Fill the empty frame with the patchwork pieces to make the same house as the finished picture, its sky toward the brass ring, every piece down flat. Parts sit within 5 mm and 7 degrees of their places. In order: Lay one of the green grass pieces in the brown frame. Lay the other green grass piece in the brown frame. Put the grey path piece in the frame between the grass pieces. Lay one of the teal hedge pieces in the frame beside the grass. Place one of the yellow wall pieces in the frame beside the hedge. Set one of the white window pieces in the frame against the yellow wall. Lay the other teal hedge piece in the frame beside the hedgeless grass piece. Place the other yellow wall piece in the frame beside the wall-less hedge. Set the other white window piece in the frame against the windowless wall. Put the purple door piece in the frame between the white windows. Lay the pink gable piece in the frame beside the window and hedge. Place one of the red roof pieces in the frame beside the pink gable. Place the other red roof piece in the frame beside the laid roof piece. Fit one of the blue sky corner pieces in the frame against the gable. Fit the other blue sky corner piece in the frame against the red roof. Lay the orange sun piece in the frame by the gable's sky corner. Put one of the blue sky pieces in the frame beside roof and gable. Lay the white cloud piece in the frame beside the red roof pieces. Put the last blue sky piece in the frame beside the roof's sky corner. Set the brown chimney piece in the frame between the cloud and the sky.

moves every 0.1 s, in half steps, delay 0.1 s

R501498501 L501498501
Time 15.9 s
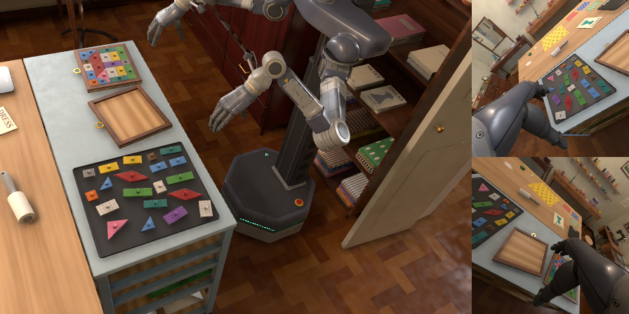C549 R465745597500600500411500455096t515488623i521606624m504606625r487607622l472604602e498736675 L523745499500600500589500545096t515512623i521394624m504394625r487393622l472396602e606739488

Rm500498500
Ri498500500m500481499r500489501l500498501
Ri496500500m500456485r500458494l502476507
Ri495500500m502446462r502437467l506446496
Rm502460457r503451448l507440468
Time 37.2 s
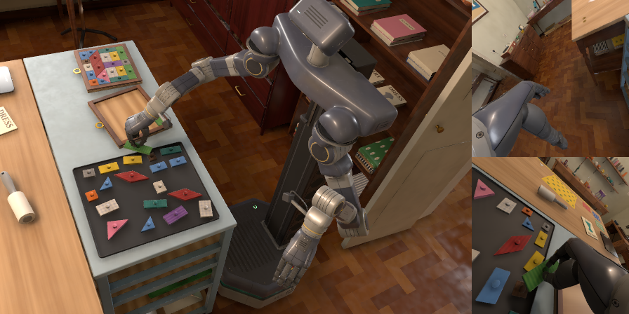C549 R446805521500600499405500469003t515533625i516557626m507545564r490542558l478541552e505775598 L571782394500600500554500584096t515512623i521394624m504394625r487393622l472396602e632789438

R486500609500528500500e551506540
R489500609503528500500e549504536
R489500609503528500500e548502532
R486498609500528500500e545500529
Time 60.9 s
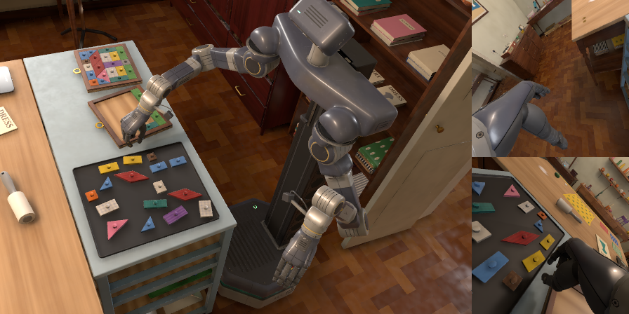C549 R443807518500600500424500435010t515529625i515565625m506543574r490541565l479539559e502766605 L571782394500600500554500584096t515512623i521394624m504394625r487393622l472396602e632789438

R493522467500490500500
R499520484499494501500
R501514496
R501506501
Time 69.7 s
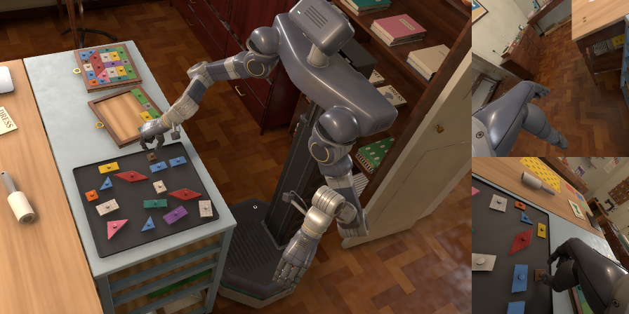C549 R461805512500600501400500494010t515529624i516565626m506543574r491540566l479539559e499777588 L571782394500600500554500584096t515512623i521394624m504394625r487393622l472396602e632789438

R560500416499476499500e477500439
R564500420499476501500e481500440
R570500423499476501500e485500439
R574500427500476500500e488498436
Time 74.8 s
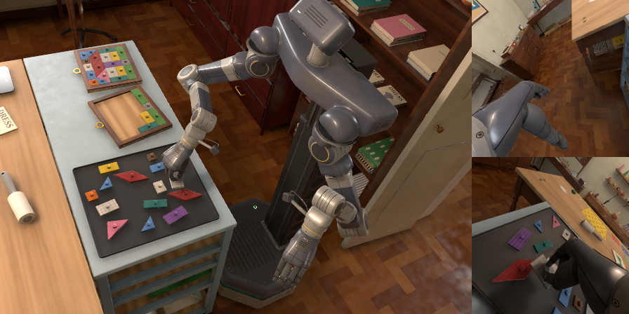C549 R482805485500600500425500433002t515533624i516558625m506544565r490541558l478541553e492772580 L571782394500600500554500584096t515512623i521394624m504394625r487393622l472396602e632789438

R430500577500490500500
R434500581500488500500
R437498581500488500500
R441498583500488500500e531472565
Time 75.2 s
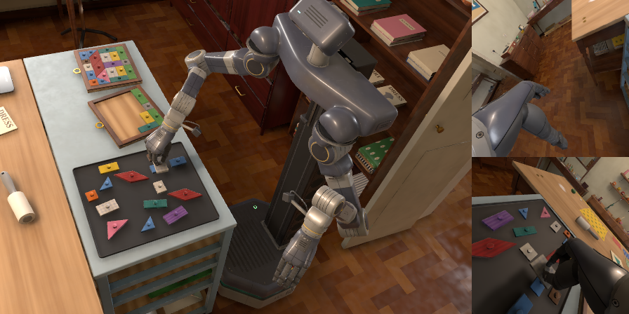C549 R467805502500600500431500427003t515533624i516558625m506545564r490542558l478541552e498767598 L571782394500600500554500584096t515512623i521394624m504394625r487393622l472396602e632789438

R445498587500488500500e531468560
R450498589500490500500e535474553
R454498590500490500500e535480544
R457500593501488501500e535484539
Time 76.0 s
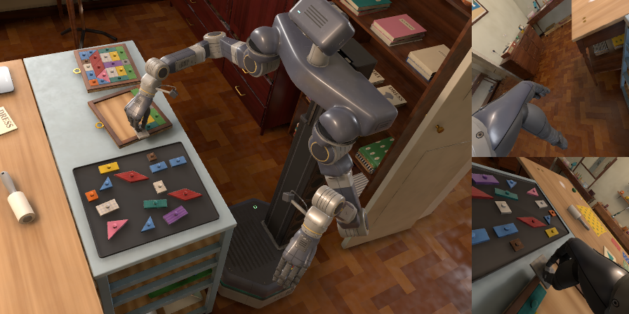C549 R445806541500600500444500417003t515533624i516558625m506545564r490542558l478541552e513758618 L571782394500600500554500584096t515512623i521394624m504394625r487393622l472396602e632789438

R481506578500490500500
R487510561501494501500
R493512544501496501500e508498506
R496512524500496500500
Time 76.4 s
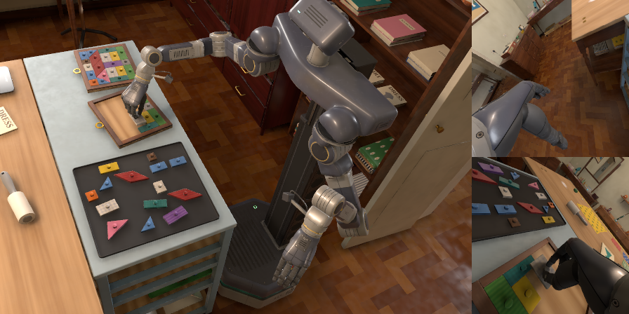C549 R440807558500600500450500413003t515533624i516558625m506545564r490542558l478541552e517759621 L571782394500600500554500584096t515512623i521394624m504394625r487393622l472396602e632789438

R500510511
R501506504
hold
hold
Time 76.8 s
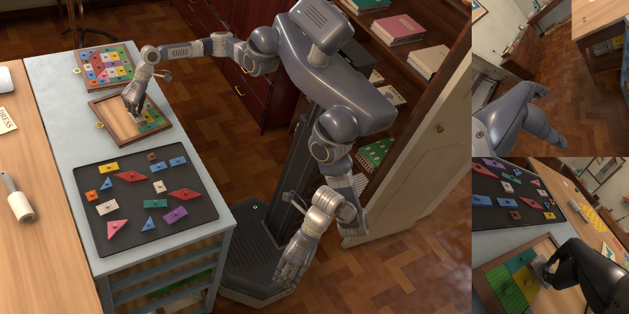C549 R440809562500600500452500412003t515533624i516558625m506545564r490542558l478541552e518759621 L571782394500600500554500584096t515512623i521394624m504394625r487393622l472396602e632789438

hold
R501498499
hold
R503498497
R503498497
hold
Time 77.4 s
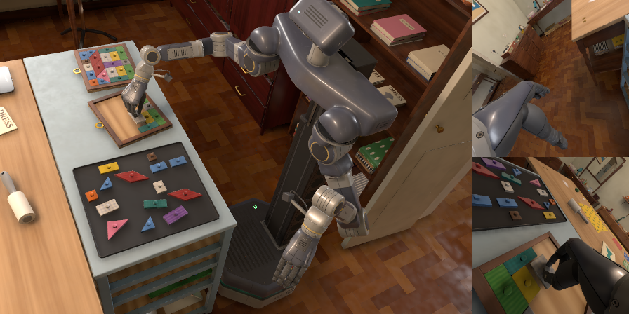C549 R440809561500600500452500412003t515533624i516558625m506545564r490542558l478541552e518759621 L571782394500600500554500584096t515512623i521394624m504394625r487393622l472396602e632789438

hold
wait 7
R501508501500502500500
R501518501500504500500
R501520501
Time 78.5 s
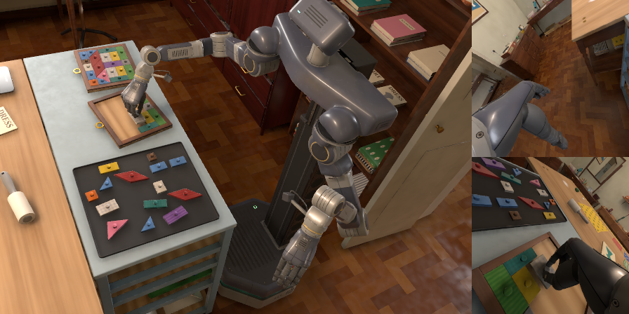C549 R440810561500600500451500413003t515533624i516558625m506545564r490542558l478541552e518760621 L571782394500600500554500584096t515512623i521394624m504394625r487393622l472396602e632789438

R503518500
R503514500
R503510500
R506506500
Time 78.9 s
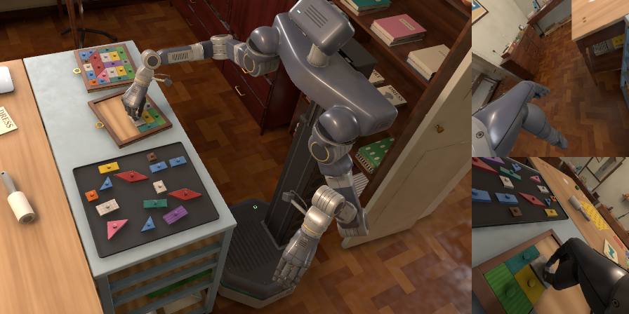C549 R440814561500600500450500413003t515533624i516558625m506545564r490542558l478541552e519762620 L571782394500600500554500584096t515512623i521394624m504394625r487393622l472396602e632789438

R510502499
R508500500
hold
hold
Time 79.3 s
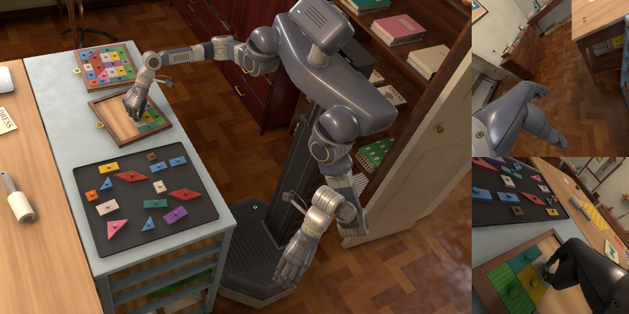C549 R441815561500600500450500413003t515534624i516558625m506545564r490542558l478541552e520763620 L571782394500600500554500584096t515512623i521394624m504394625r487393622l472396602e632789438

Rt501503499i501496499
R503498500t500499500i500499500
Rt500498500i500501500
R503496500t500497500i499503500
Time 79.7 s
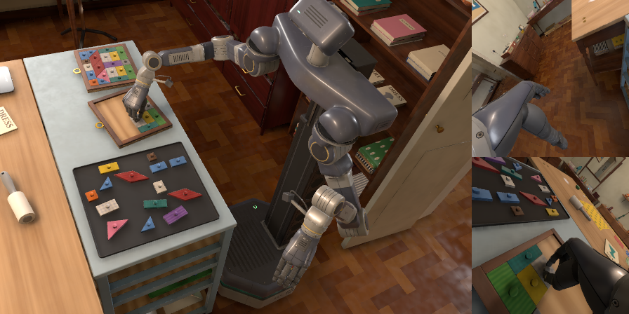C549 R441815561500600500450500413003t515533624i516559626m506545564r490542558l478541552e520763620 L571782394500600500554500584096t515512623i521394624m504394625r487393622l472396602e632789438

R504490499t500496500i499504499
R504480496t500498500
R506470486500504500500i499504500m500500502r500500502l500500502
R510464470500510500500i500503500r500500504l501498503e493480507
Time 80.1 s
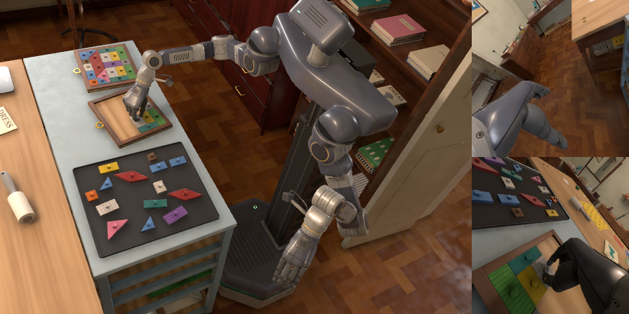C549 R441813561500600500450500413009t514529624i515562625m506545564r490542558l478541552e520762620 L571782394500600500554500584096t515512623i521394624m504394625r487393622l472396602e632789438

R516466445501516501500t501499500m500498505r500499503l501498503
R525472422500522500500m500499504r500500502l500499502
R531482406500526500500m500500502r500500502l500500502
R531490397500530500500m500500502r500500502l500500502
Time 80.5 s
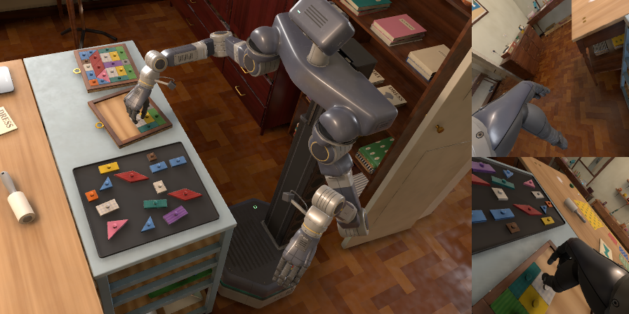C549 R444807549500600500440500420010t515529624i515565625m507543569r490541561l479539556e517759621 L571782394500600500554500584096t515512623i521394624m504394625r487393622l472396602e632789438

R532496393499532501500m500500502r500500502
R532498393499532501500r500500502l500500502e447520449
R534498394500532500500m500500502r500500502
R534498394500532500500m500500502
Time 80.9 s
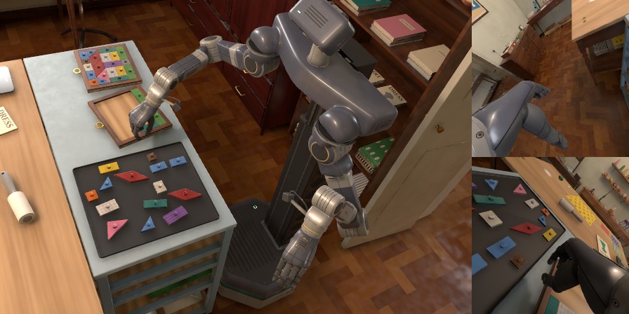C549 R451805526500600500424500435011t515529624i515565625m507543571r490541564l478539558e507762612 L571782394500600500554500584096t515512623i521394624m504394625r487393622l472396602e632789438

R531498394499532501500m500500502r500499501l501500501
R531498394499532501500m499500502r500499501e442518395
R532500396500532500500e445510384
R532500396500532500500e453506375
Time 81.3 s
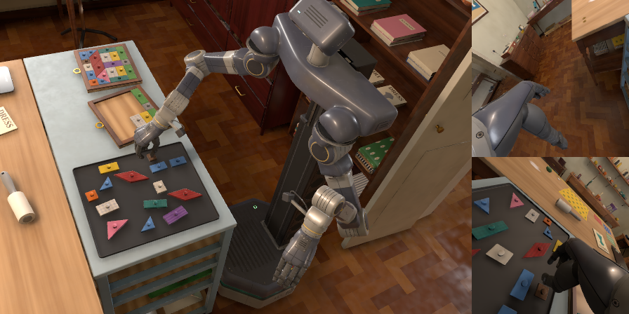C549 R457805503500600500411500455010t515529624i515565625m506543573r490540566l479539559e494768592 L571782394500600500554500584096t515512623i521394624m504394625r487393622l472396602e632789438

R534500394500530500500e466502368
R532500396499530501500e477496368
R529506404499528501500e491494380
R528512417499524501500e502496394
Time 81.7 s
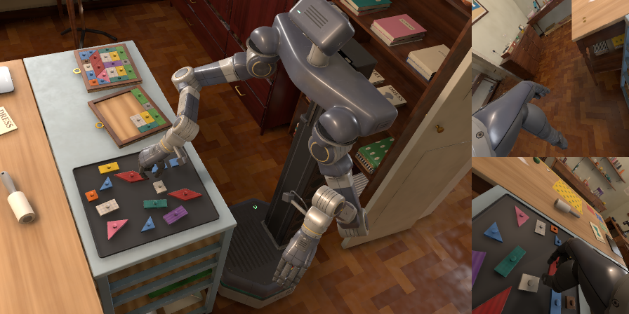C549 R464806480500600500403500477010t515529624i515565625m506543574r490540566l479539559e486768564 L571782394500600500554500584096t515512623i521394624m504394625r487393622l472396602e632789438

R522518439500518500500e508498422
R515524461500512500500
R506520480
R503514494
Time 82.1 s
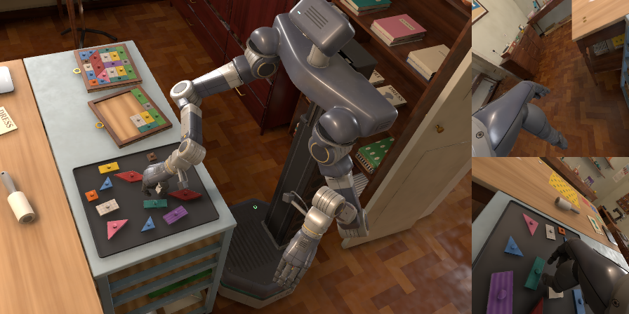C549 R468810465500600501400500491010t515529624i515565625m506543574r490540566l479539559e488768546 L571782394500600500554500584096t515512623i521394624m504394625r487393622l472396602e632789438

R501508501
hold
hold
hold
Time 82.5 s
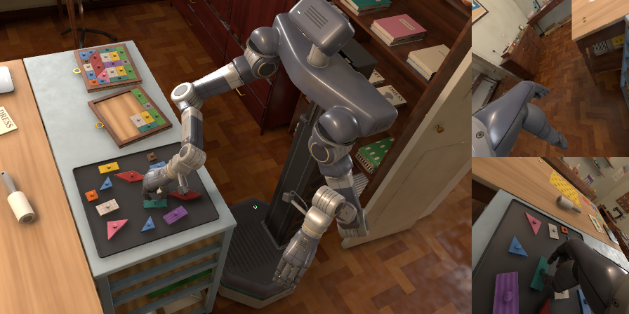C549 R468812464500600500400500492010t515529624i515565625m506543574r490540566l479539559e488768545 L571782394500600500554500584096t515512623i521394624m504394625r487393622l472396602e632789438

hold
hold
R500498506
hold
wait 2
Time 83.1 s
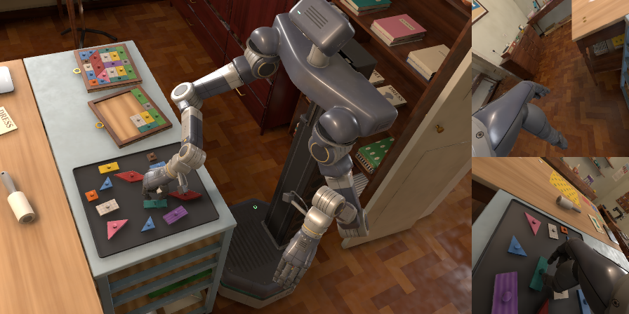C549 R468812465500600500400500492010t515529624i515565625m506543574r490540566l479539559e488768545 L571782394500600500554500584096t515512623i521394624m504394625r487393622l472396602e632789438

R501498501
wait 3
R500512503
R503524503
R503524503
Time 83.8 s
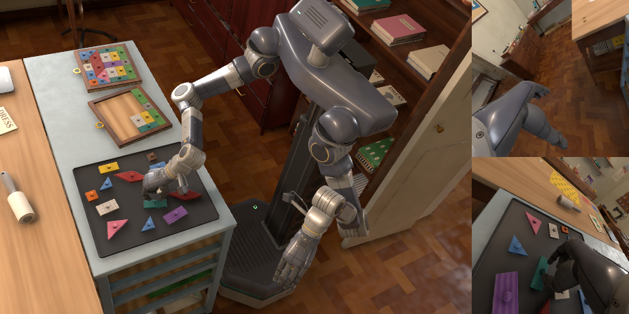C549 R468814465500600500400500491010t515529624i515565625m506543574r490540566l479539559e488769545 L571782394500600500554500584096t515512623i521394624m504394625r487393622l472396602e632789438

R500516503t500503500i500497500
R500510503i500496500
R501506501t500503500
Rt500503500i500496500
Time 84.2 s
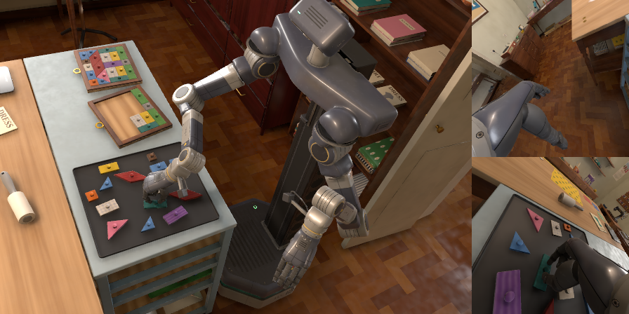C549 R468817465500600500400500492007t515531624i516563625m506543574r490540566l479539559e490771546 L571782394500600500554500584096t515512623i521394624m504394625r487393622l472396602e632789438

Ri500496500
Rt499503500i500496500
R501498504t500503500i500499500
R501492504t500502499i500497499
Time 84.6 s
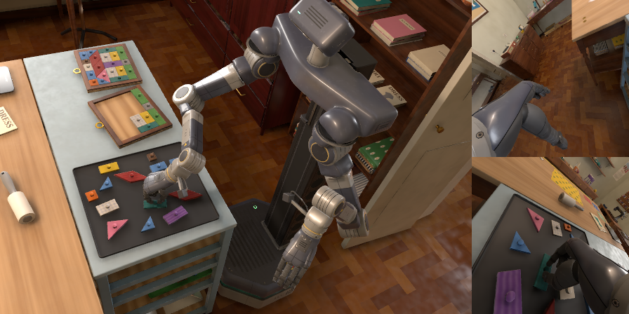C549 R468817464500600500400500491003t515533624i516560626m506543574r490540566l479539559e490771546 L571782394500600500554500584096t515512623i521394624m504394625r487393622l472396602e632789438

R500482506t501506498i501493497m500500497r500500497l500500498
R496468513e489486508
R493460524i501494498m501500497r500500497l501500497e486484520
R485458545500496500500t501507498m501500497r500500497e485490542
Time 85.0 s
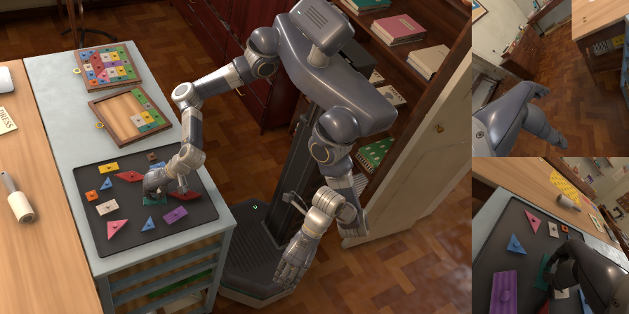C549 R468813466500600500400500491002t515533624i516558625m506543572r490540563l479539558e489769547 L571782394500600500554500584096t515512623i521394624m504394625r487393622l472396602e632789438

R475460566499492499500i501495499m500500497r500500497l500500498e488496568
R469472586499490499500m500500497r500500497l500500498e495500589
R467484594500490500500e505504599
R465494599500490500500i501494498m500500497r500501498l500501498e513506602
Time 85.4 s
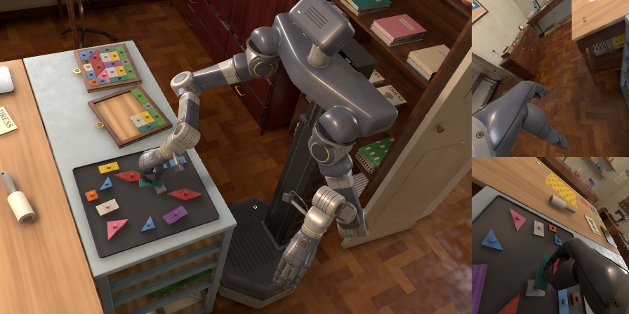C549 R462806481500600500401500486002t515534624i516559625m507544568r490540560l479539555e486768561 L571782394500600500554500584096t515512623i521394624m504394625r487393622l472396602e632789438

R465498599500490500500e522506602
R465498599500490500500e530502599
R465498599501490499500m500501498r499501499l500501499e536498597
R465500599501490499500e542496591
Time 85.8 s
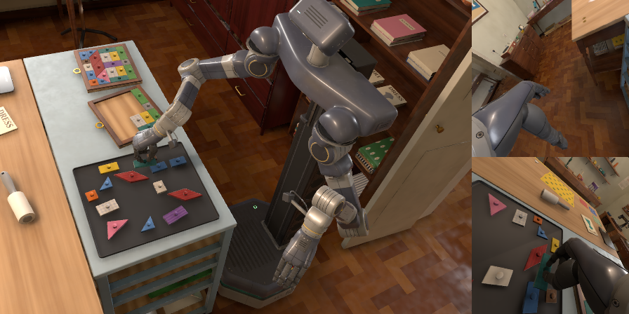C549 R454805503500600500402500478002t515534624i516558625m507544566r490541559l479540553e491769583 L571782394500600500554500584096t515512623i521394624m504394625r487393622l472396602e632789438

R465500599500490500500e547494585
R465498599500490500500e549490578
R465498599500492500500e549486573
R464500600500492500500e549484564
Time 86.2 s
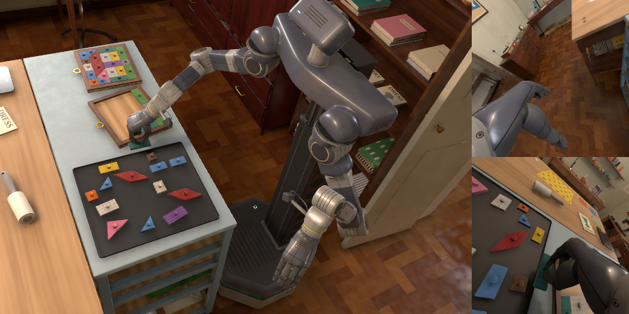C549 R447805524500600500404500470002t515534624i516558625m507545564r490541558l478541553e501768602 L571782394500600500554500584096t515512623i521394624m504394625r487393622l472396602e632789438

R464500600501490501500e548482557
R465498599501490501500e545482549
R467498597500490500500e541480541
R467498597500490500500e535480536
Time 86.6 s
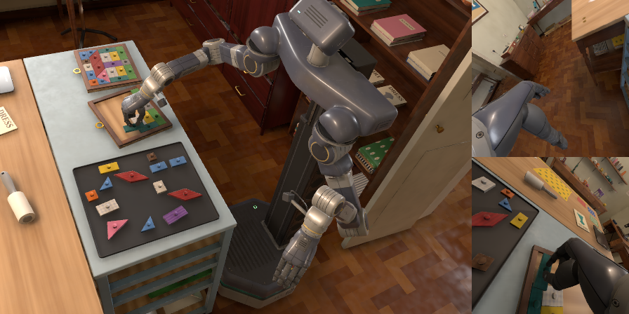C549 R439805546500600500407500464002t515534624i516558625m507545564r490541558l478541553e512764614 L571782394500600500554500584096t515512623i521394624m504394625r487393622l472396602e632789438

R465498599500490500500e529480530
R464498597500490500500e522482523
R464498597500490500500e517484517
R467500597500488500500e511488511
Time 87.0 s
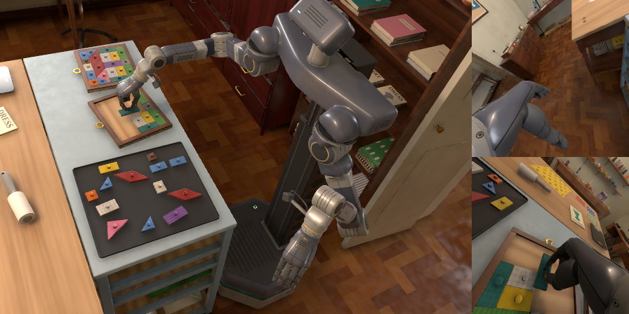C549 R431805567500600500410500457002t515534624i516558625m507545564r490541558l478541553e518760621 L571782394500600500554500584096t515512623i521394624m504394625r487393622l472396602e632789438

R467500597501488501500e504490507
R469504586501490501500e496494501
R474506576501492501500e492496497
R480508559501494501500e490498496
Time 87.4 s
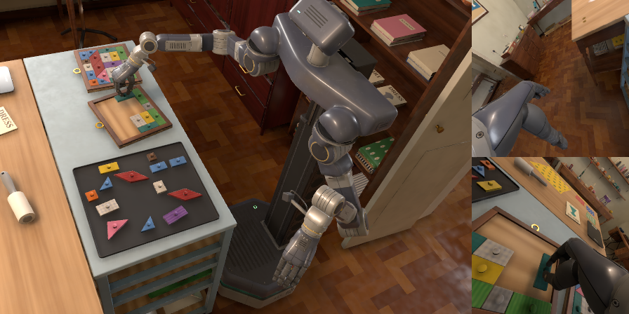C549 R423806587500600500413500450002t515534624i516558625m507545564r490541558l478541553e519758623 L571782395500600500554500584096t515512623i521394624m504394625r487393622l472396602e632789438

R487512541500496500500
R494512523500498500500
R497510511
hold
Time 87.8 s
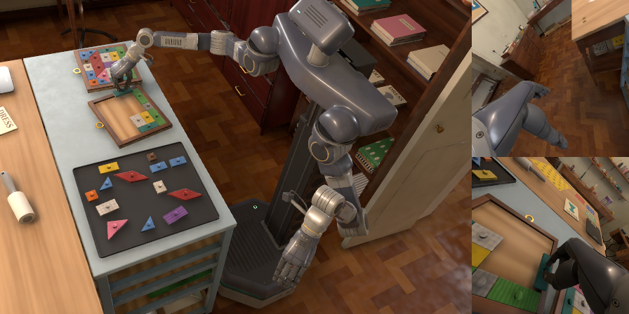C549 R420809595500600500415500448002t515534624i516558625m507545564r490541558l478541553e518758622 L571782395500600500554500584096t515512623i521394624m504394625r487393622l472396602e632789438

R503500500
hold
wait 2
R503498500500498500500t502506499r500501499
hold
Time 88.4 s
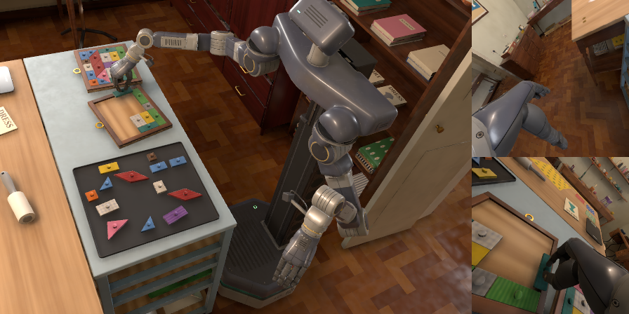C549 R420809595500600500415500448002t515534624i516558625m507545564r490541558l478541553e518758621 L571782395500600500554500584096t515512623i521394624m504394625r487393622l472396602e632789438

hold
hold
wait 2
R501498499
R503498497
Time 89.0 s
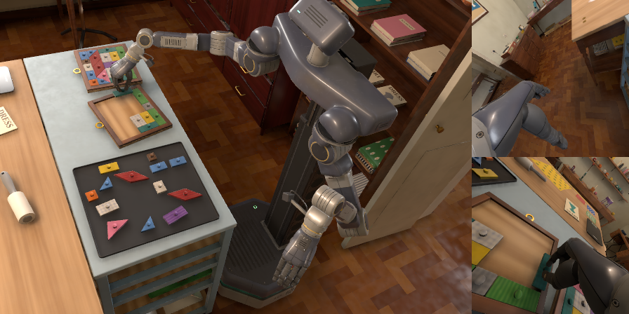C549 R420809595500600500415500447002t517534624i516558625m507545564r490542557l478541552e517758621 L571782395500600500554500584096t515512623i521394624m504394625r487393622l472396602e632789438

hold
hold
hold
R503508500500496500500
R501518499500492500500
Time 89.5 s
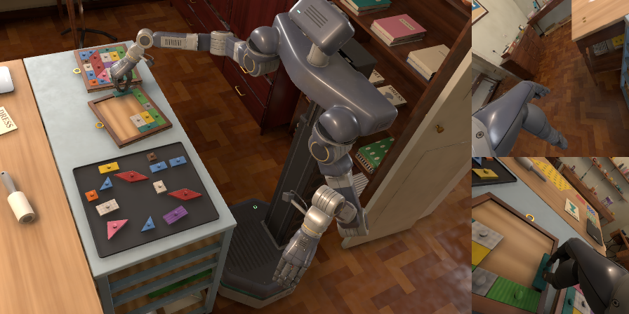C549 R420809595500600500415500447002t517534624i516558625m507545564r490542557l478541552e518758621 L571782395500600500554500584096t515512623i521394624m504394625r487393622l472396602e632789438

R501520499
R503516500
R503514500
R503510500
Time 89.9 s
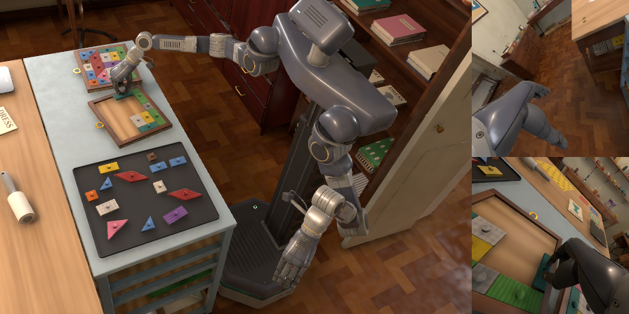C549 R420813595500600500417500444002t517534624i516558625m507545564r490542557l478541552e517760620 L571782394500600500554500584096t515512623i521394624m504394625r487393622l472396602e632789438

R504506504
R504502510
hold
R503500503t499505498i500496499
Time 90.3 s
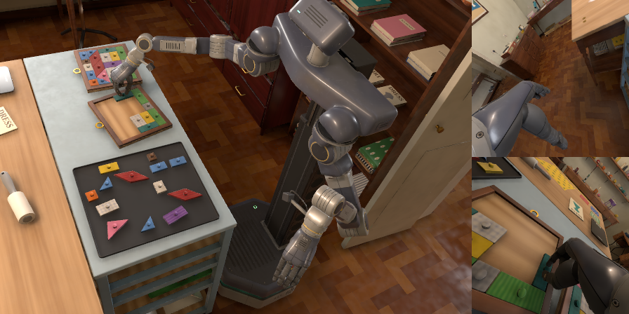C549 R420815596500600500417500444002t517534624i516559625m507545564r490542557l478541552e517761620 L571782394500600500554500584096t515512623i521394624m504394625r487393622l472396602e632789438

Ri500495499m500500501r500500501
hold
hold
Rt500502499i501497499
R501498501t500500501i501500500m500500499r500500499
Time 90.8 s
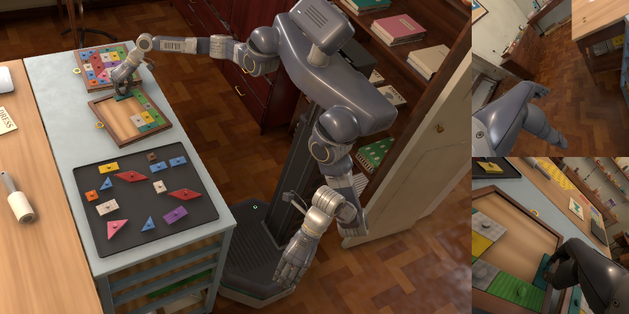C549 R421815596500600500417500444003t517534624i516560626m507545565r490542558l478541552e517761620 L571782394500600500554500584096t515512623i521394624m504394625r487393622l472396602e632789438

Rt500498500i500502500
R501496501t500497500i499503500
R503490500t500496500i499503500
R501482496500498500500t500498500
R502470484t499498500i499502500m500500502r500500503l500498502e496482507
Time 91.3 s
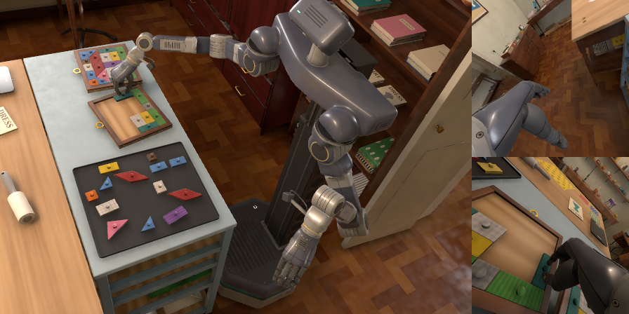C549 R421814596500600500417500444008t517531624i515563626m507545564r490542557l478541552e517761620 L571782395500600500554500584096t515512623i521394624m504394625r487393622l472396602e632789438

R502462467m500497505r500499504l501498503
R505464445500498500500i500501500m500499507l500499502
R505470422499494501500r500500502l500500502
R505480405499494501500t499499501m499501504r500500502e477492491
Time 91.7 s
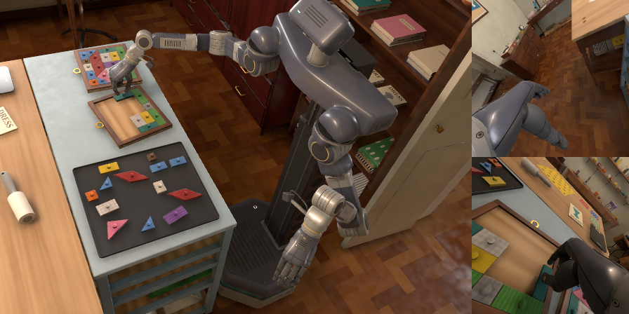C549 R421807587500600500418500443009t516530624i515565626m507543570r490541561l478539555e516758621 L571782395500600500554500584096t515512623i521394624m504394625r487393622l472396602e632789438

R504490395500494500500r500500502l501500502
R504496393500494500500m500500502r500500502
R504498393500494500500m500500502r500500502l500500502
R505498394500494500500r500500502l500500502e459494473
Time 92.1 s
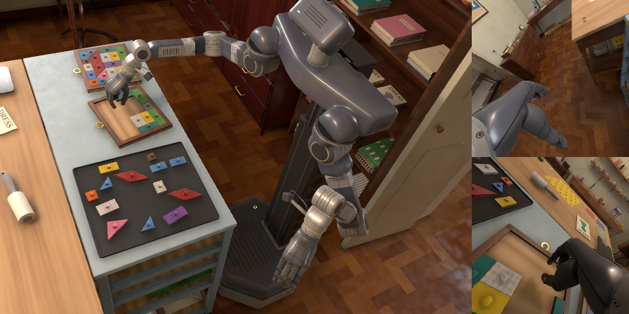C549 R421805565500600500421500439010t515529625i515565626m506543573r490541563l479539557e511757618 L571782394500600500554500584096t515512623i521394624m504394625r487393622l472396602e632789438

R505498394500492500500e456492467
R505498394499492501500r500499501l501500501e455498460
R505498391499494501500r500499501e454498456
R505498394500494500500e452494451
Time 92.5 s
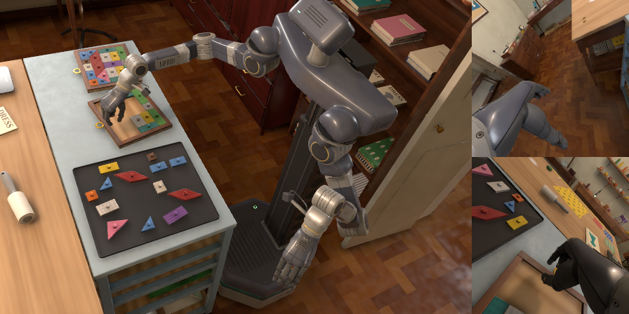C549 R422805541500600500424500435010t515529625i515565626m506543574r490541565l479539559e501756610 L571782394500600500554500584096t515512623i521394624m504394625r487393622l472396602e632789438

R504498395500494500500e454496444
R504500395500494500500e455494440
R505502397499494501500e457494436
R505506405499494501500
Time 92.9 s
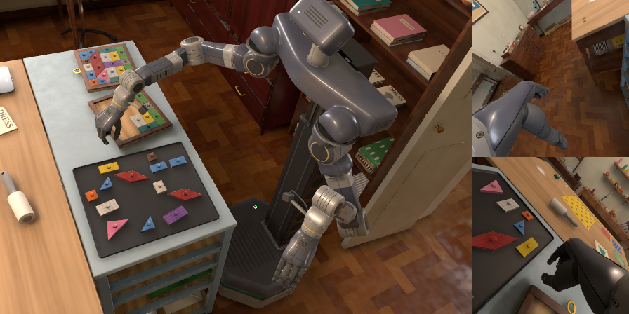C549 R422806518501600500427501431010t515529625i515565626m506543574r490540566l479539559e491755598 L571782394500600500554500584096t515512623i521394624m504394625r487393622l472396602e632789438

R504512418
R502518439500496500500
R503522460
R503520480
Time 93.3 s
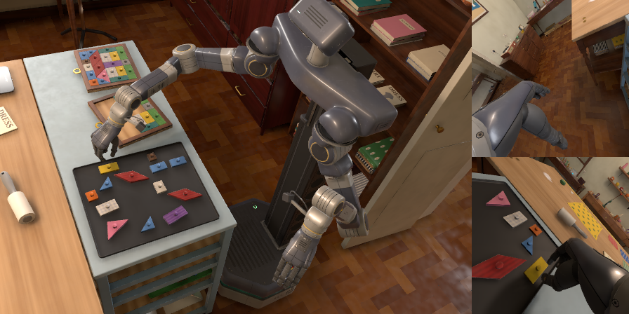C549 R422809501501600500430501429010t515529625i515565626m506543574r490540566l479539559e485755586 L571782394500600500554500584096t515512623i521394624m504394625r487393622l472396602e632789438

R503514494
R501506501
hold
hold
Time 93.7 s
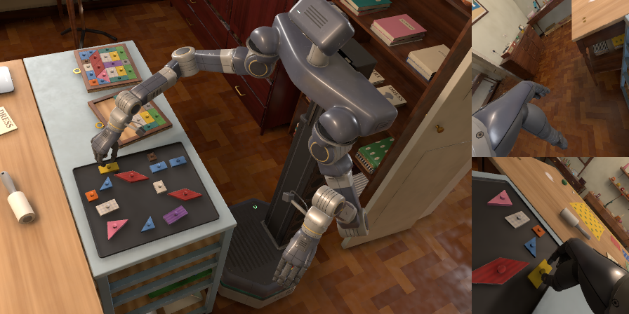C549 R423812500500600500430500429010t515529625i515565626m506543574r490540566l479539559e484757583 L571782394500600500554500584096t515512623i521394624m504394625r487393622l472396602e632789438

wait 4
R500512503
R500526503
R500526503
R501518501t500506500i500494500e500502497
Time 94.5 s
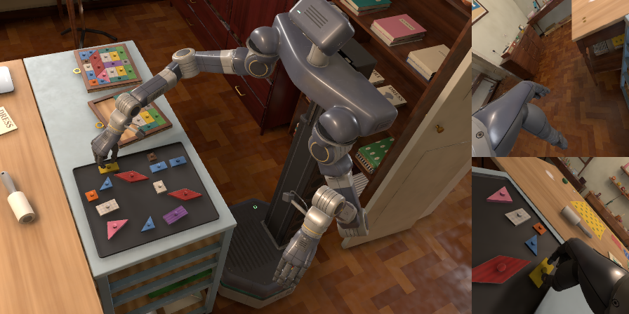C549 R422815500500600500430500429010t515529625i515565626m506543574r490540566l479539559e485758583 L571782394500600500554500584096t515512623i521394624m504394625r487393622l472396602e632789438

R501510501t500507500
R501504501t500507500i501493500
Rt500506499i501493499
Ri501495498
